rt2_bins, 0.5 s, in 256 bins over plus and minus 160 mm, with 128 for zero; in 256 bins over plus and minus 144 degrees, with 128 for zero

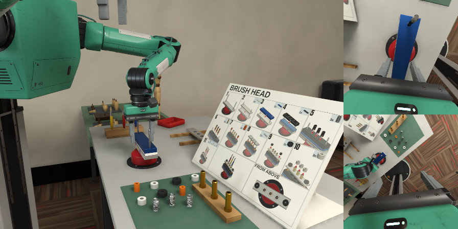R 396 -153 453, 0 0 -100, 0 -100 0, 110. L 390 76 77, 0 0 -100, -88 -48 0, 56. Base. Camera 632 -796 381, -15 96 -24, 99 15 -1

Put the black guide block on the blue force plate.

0 128 128 128 128 128 128 0 161 164 167 128 128 128 126 128 128 128
